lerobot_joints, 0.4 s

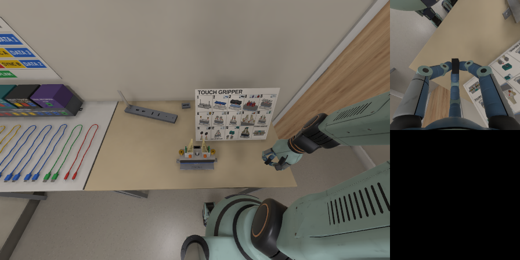R joints 32 2 146 15 32 -60, 230 -115 151, 2 10 -99, 97 26 4, 10, tips 0 -13 147, 12 8 147, -10 6 146. Torso joints 318. Base. Head 0 58. Camera 37 210 705, 53 0 -85, 0 -100 0
{"j1.pos": 31.9, "j2.pos": 1.5, "j3.pos": 145.9, "j4.pos": 14.9, "j5.pos": 31.9, "j6.pos": -59.7, "grip.pos": 7, "thumb_x.pos": 0.0, "thumb_y.pos": -13.1, "thumb_z.pos": 146.6, "index_x.pos": 12.2, "index_y.pos": 7.6, "index_z.pos": 146.8, "middle_x.pos": -10.1, "middle_y.pos": 5.8, "middle_z.pos": 145.5, "t1.pos": 317.8, "forward.pos": 0.0, "left.pos": 0.0, "turn_left.pos": 0.0, "pan.pos": -0.1, "tilt.pos": 58.0}

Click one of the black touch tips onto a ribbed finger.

{"j1.pos": 8.7, "j2.pos": -6.7, "j3.pos": 143.7, "j4.pos": 9.1, "j5.pos": 41.9, "j6.pos": -47.7, "grip.pos": 0, "thumb_x.pos": 0.0, "thumb_y.pos": 0.8, "thumb_z.pos": 139.4, "index_x.pos": -3.6, "index_y.pos": -4.1, "index_z.pos": 137.4, "middle_x.pos": 2.9, "middle_y.pos": -1.8, "middle_z.pos": 137.6, "t1.pos": 317.8, "forward.pos": 0.0, "left.pos": -0.1, "turn_left.pos": 0.0, "pan.pos": -0.1, "tilt.pos": 58.0}
